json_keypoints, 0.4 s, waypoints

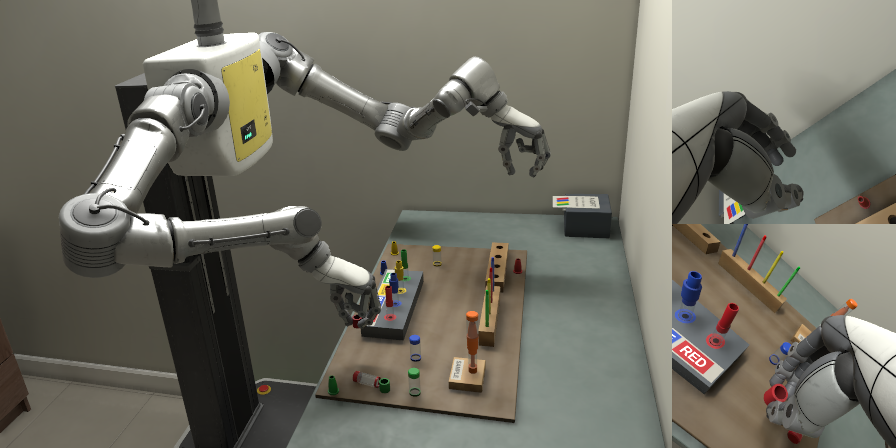R 447 -349 100, 1 0 -100, 99 12 1, 12, tips 16 34 134, 25 64 136, 7 59 135, -11 46 61. L 740 61 258, 0 0 -100, -100 0 0, 30, tips 15 -28 134, 26 -73 135, 7 -74 135, -11 -44 71. Camera 770 -1354 793, -29 86 -42, 95 28 -10
{"right": {"points": [446.2, -348.8, 219.7, 431.7, -351.0, 99.5, 462.9, -347.3, 99.8], "thumb": [15.9, 34.1, 134.1], "index": [25.2, 64.2, 135.6], "middle": [7.0, 59.4, 134.8], "ring": [-11.0, 45.6, 60.9]}, "left": {"points": [739.4, 60.5, 377.5, 715.0, 60.7, 257.4, 764.7, 60.7, 257.6], "thumb": [14.8, -27.6, 134.5], "index": [26.0, -73.5, 135.3], "middle": [6.8, -73.5, 135.3], "ring": [-10.6, -43.5, 71.3]}}

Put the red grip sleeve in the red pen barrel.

{"right": {"points": [480.3, -278.1, 260.9, 471.9, -280.4, 140.8, 491.0, -274.5, 141.0], "thumb": [15.9, 43.4, 131.7], "index": [24.2, 58.3, 133.8], "middle": [6.7, 56.4, 133.6], "ring": [-11.0, 45.6, 60.8]}, "left": {"points": [739.8, 60.5, 377.3, 715.5, 60.6, 257.3, 765.0, 60.6, 257.4], "thumb": [14.8, -28.4, 134.5], "index": [26.0, -72.8, 135.3], "middle": [6.8, -72.8, 135.3], "ring": [-10.6, -43.5, 70.7]}}
